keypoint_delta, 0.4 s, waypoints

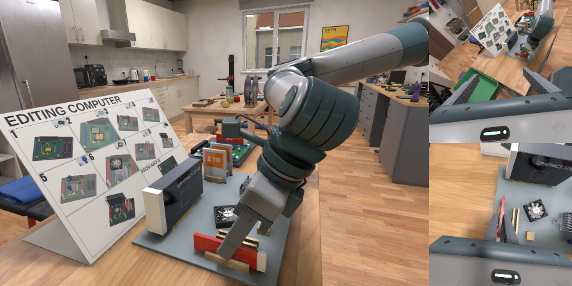R 15 293 321, -40 90 18, 41 0 91, 14. L -3 8 -4, -36 62 70, 93 19 30, 128. Base. Camera 337, -1 32 95, 100 3 0

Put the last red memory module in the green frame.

R500495500506500513494500487 L500500500500500500500500500 B500500500
